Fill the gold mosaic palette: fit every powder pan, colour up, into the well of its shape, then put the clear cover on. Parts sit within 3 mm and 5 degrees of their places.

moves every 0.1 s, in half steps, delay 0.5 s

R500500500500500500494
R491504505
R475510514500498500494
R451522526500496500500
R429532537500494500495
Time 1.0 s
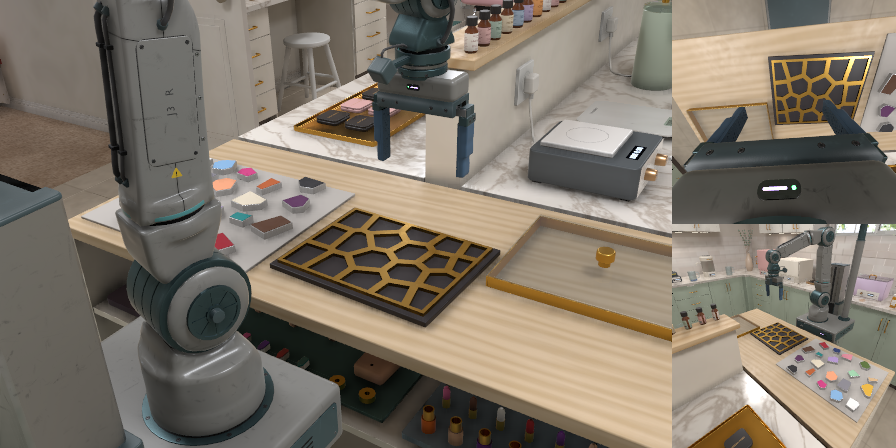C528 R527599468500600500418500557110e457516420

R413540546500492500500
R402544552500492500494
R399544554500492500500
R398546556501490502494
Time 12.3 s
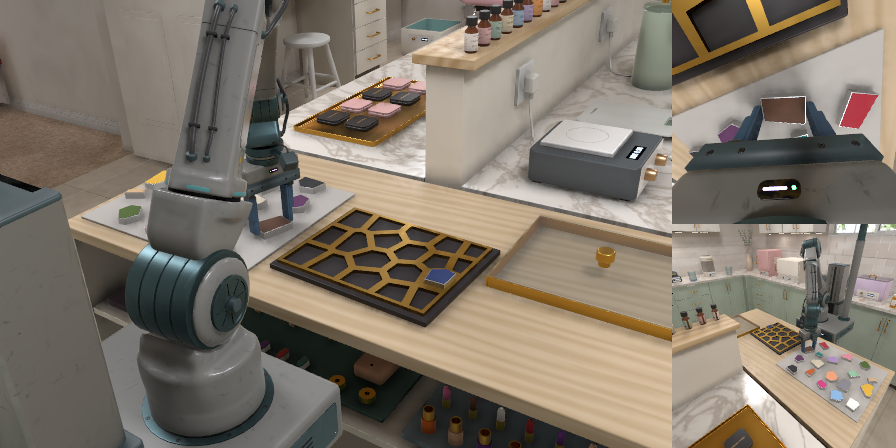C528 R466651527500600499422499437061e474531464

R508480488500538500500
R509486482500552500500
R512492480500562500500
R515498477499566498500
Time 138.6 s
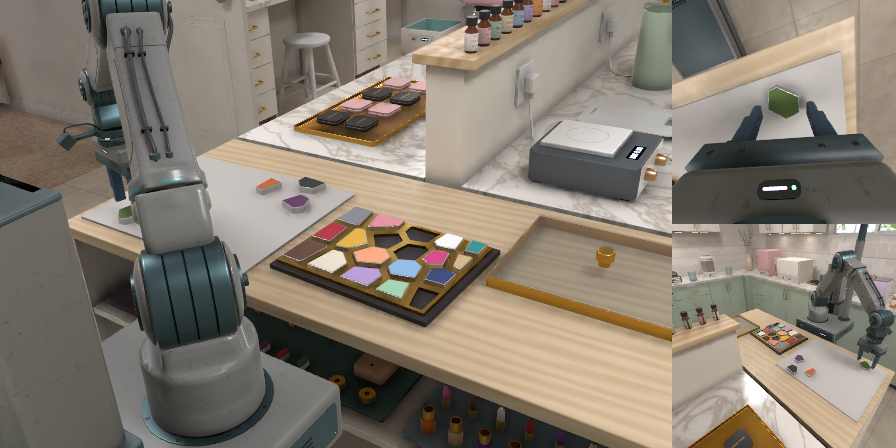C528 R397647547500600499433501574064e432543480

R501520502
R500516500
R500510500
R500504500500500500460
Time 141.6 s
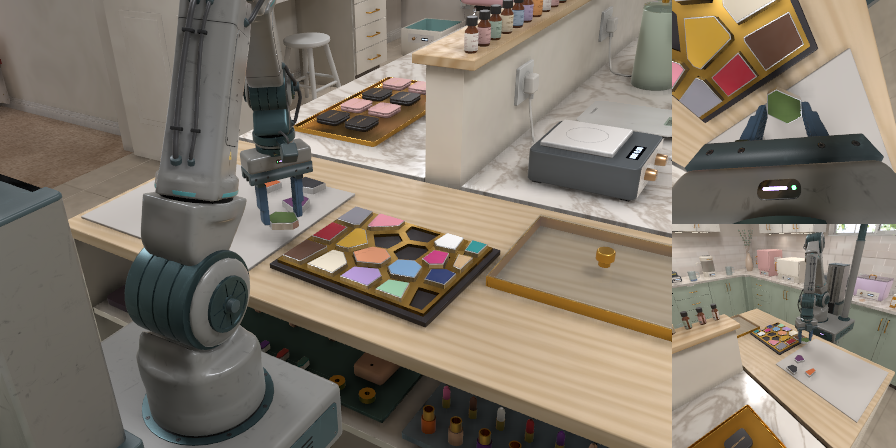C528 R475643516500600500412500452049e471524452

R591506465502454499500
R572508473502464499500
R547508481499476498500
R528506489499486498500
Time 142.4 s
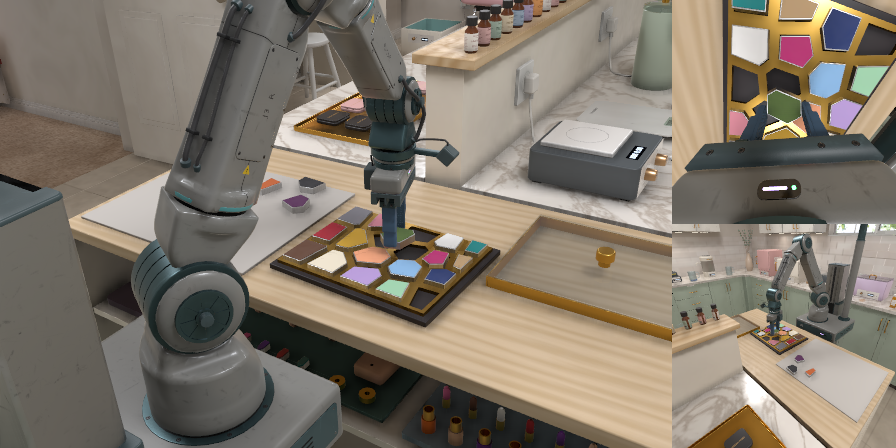C528 R520644498500600500472500404049e490526440

hold
R498508501
R497514500
R499516498
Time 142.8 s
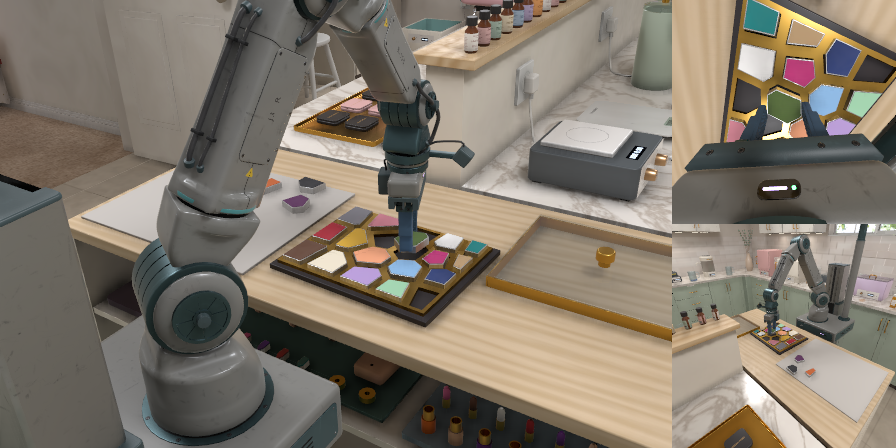C528 R524645497500600499478499402049e492527440

R500512500
R500512500
R500510500
R500506500
hold
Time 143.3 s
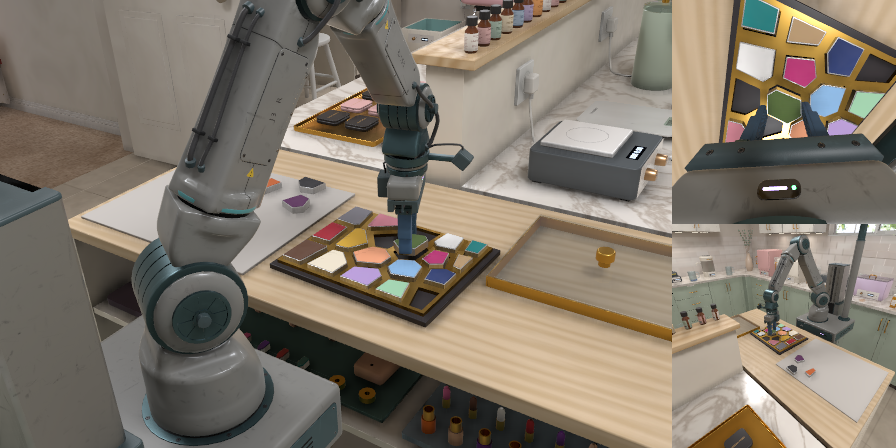C528 R524647497500600499478499402049e492528441

hold
R500502500500500500510
R500502500500500500504
hold
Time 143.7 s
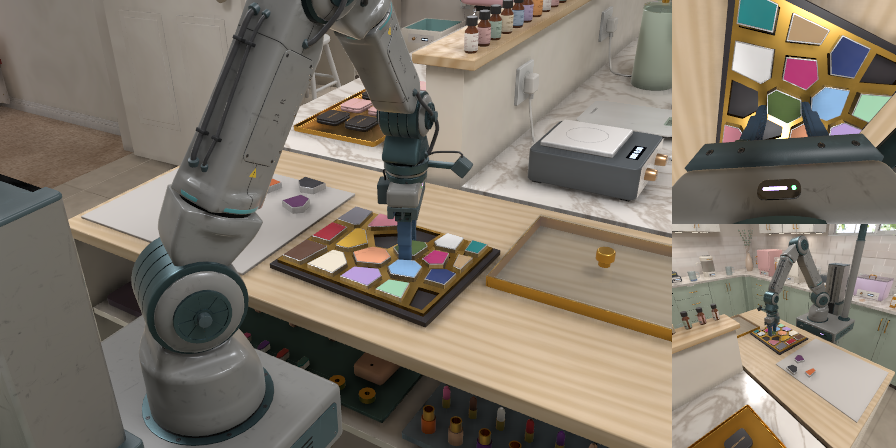C528 R524649497500600499478499402049e494528442

hold
R500490500
R500476500
R492470506500504500500
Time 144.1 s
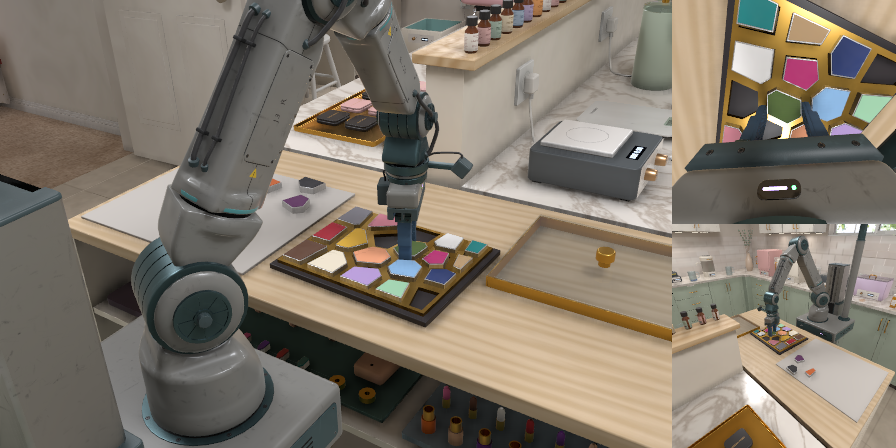C528 R524649497500600500478500402055e494529442

R480474520500510500500
R460480542500518500503
R440488565500528500500
R425492582500534500500
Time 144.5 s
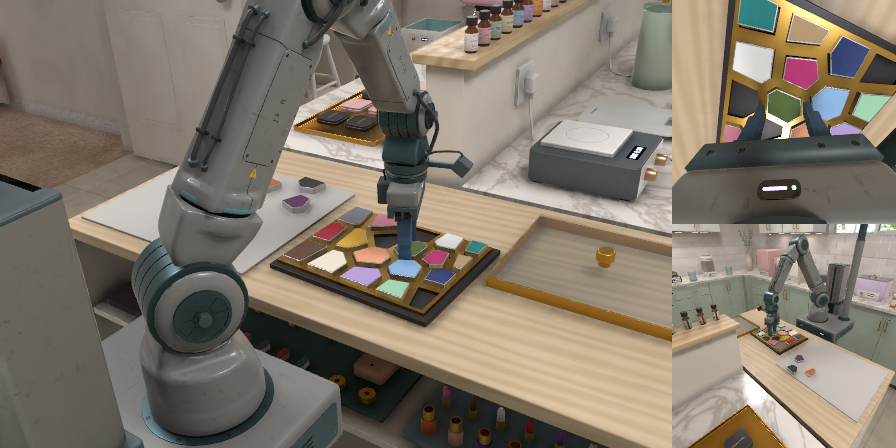C528 R524648497500600499478499402053e494528442

R416496590500538500500
R413498592500540500500
R412500594500542500500
R413502592501542502503
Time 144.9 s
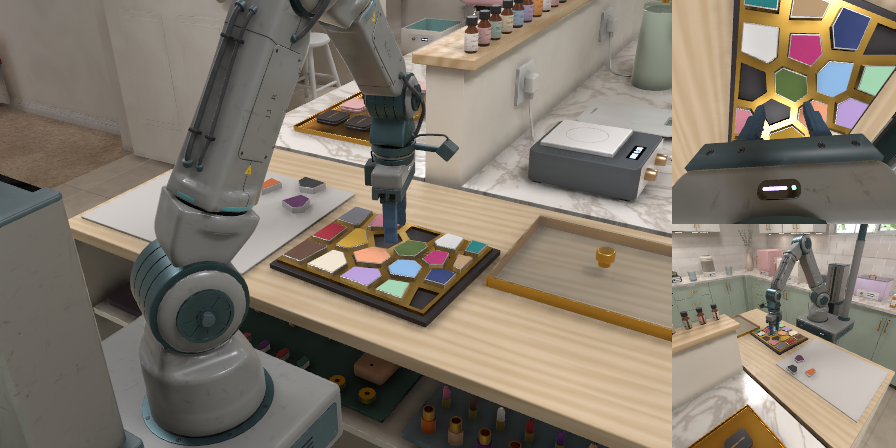C528 R518643503500600499468500405057e489527442

R415506591501540502500
R424512580500534500500
R438516566500528500500
R457516545501522502500
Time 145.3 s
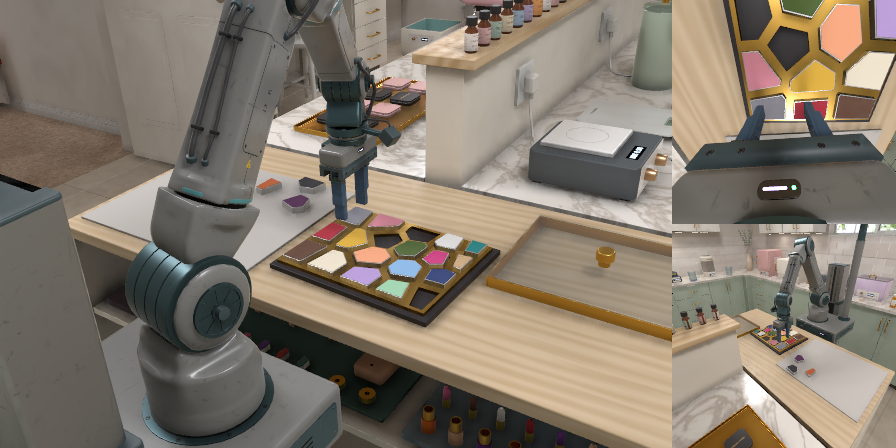C528 R500642523501600499442500419056e485529454

R474512528503514500500
R487508516502506499500
R494504508500502500500
R498502501
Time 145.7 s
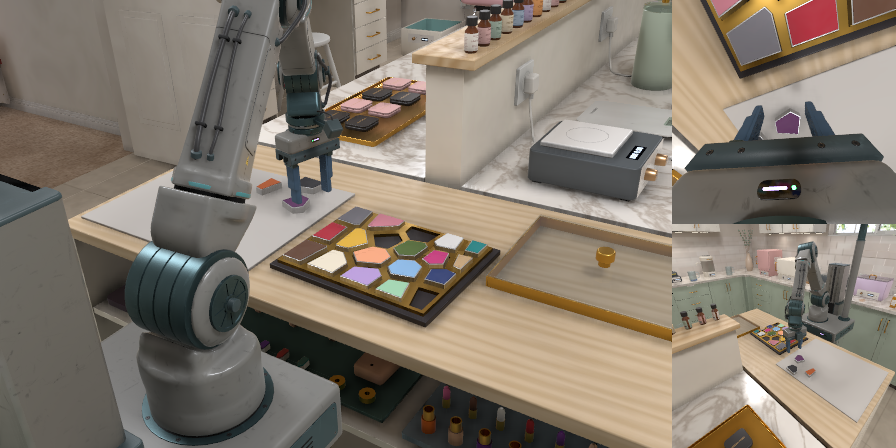C528 R482644542501600498422500438059e479535469

hold
hold
hold
R500508500
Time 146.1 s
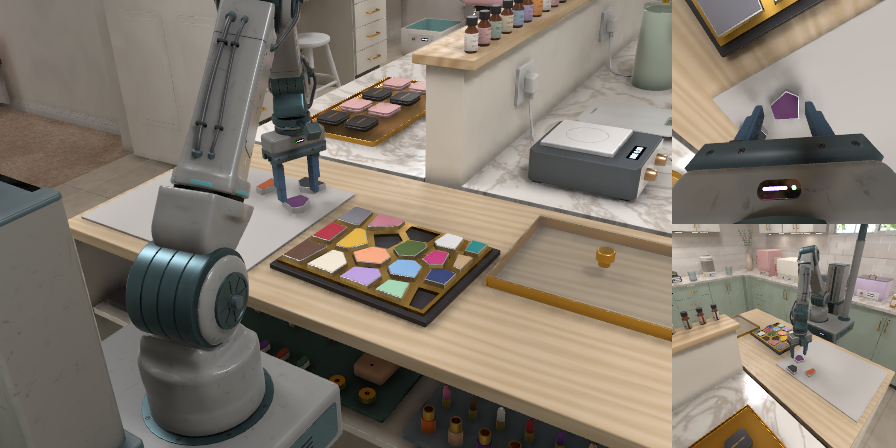C528 R477647548501600499416500445059e476539475

R500516500
R500520500
R502516499
R502510499
R500506500
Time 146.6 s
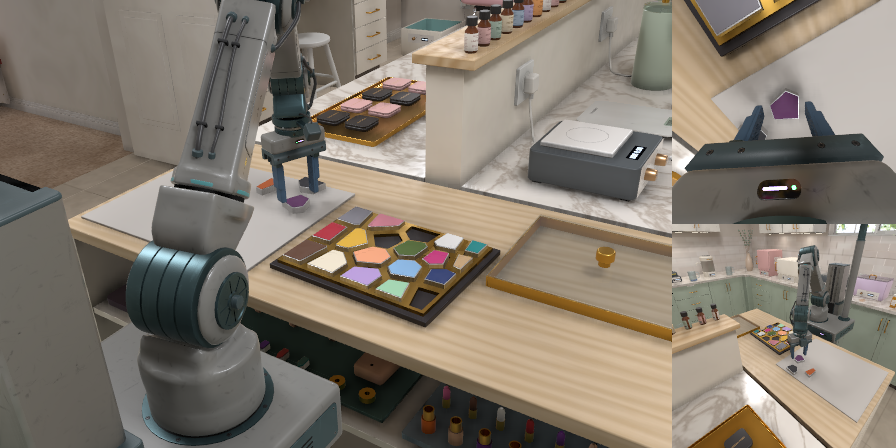C528 R477647548501600499416500445059e476539475

hold
hold
R502498499500500500460
R502500499500500500460
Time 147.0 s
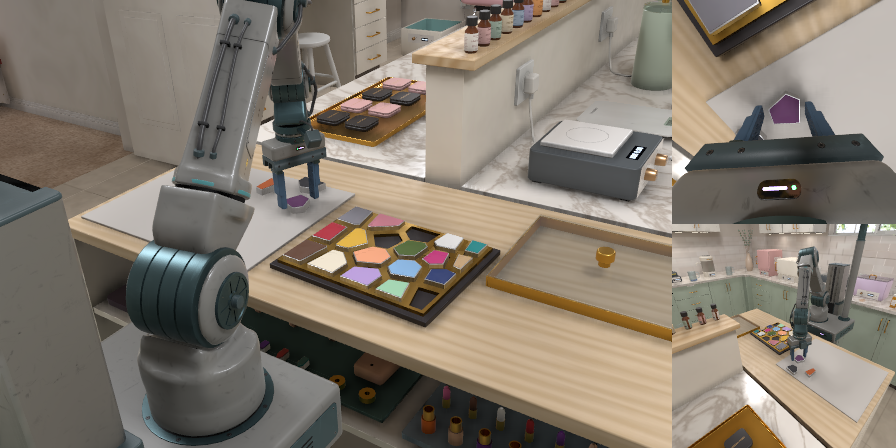C528 R477651548501600499416500445059e476540477

R500500500500500500460
R500500500500500500490
R500498500500500500490
R500484500500500500490
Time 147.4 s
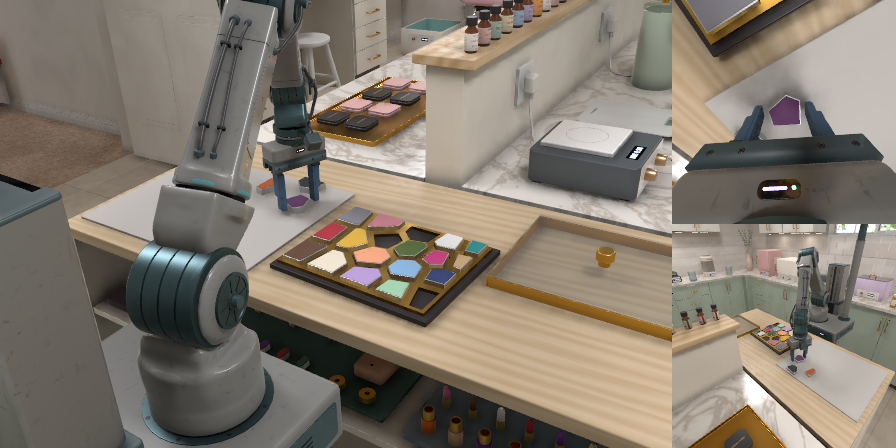C528 R477651548501600499416500445059e476541477

R502470499
R511466488500504500500
R523472475500510500500
R543480455500516500500
R559486439500522500500
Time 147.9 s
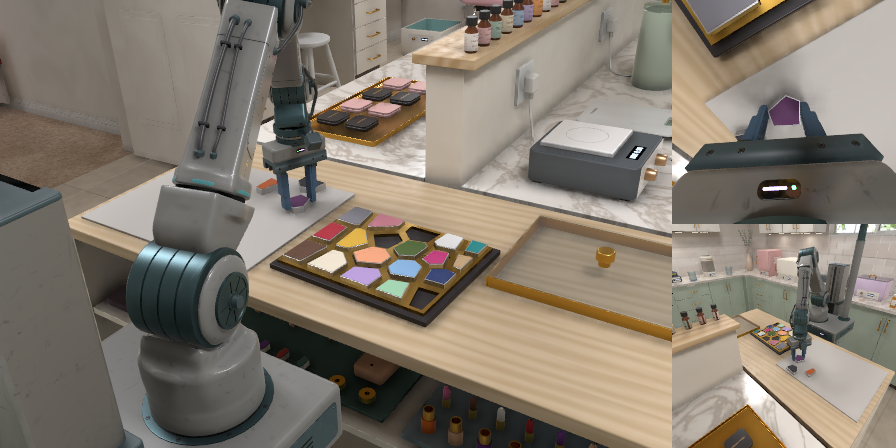C528 R477651548501600499416500445045e476540477

R568492429500526500500
R573496425500528500500
R576498422500530500500
R576500422498530501500
